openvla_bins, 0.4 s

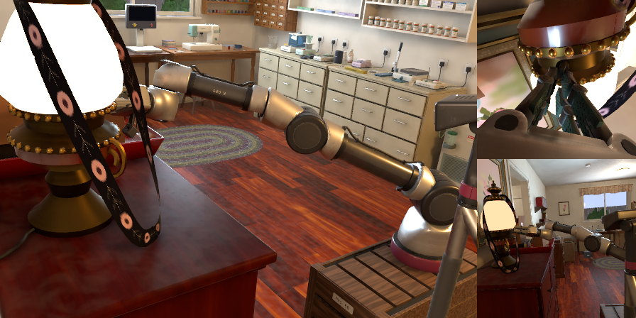R -303 -130 951, -43 3 -90, 87 -22 -43, 9. Camera 1579, 6 -93 -36

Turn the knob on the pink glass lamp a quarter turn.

124 130 130 105 135 80 0
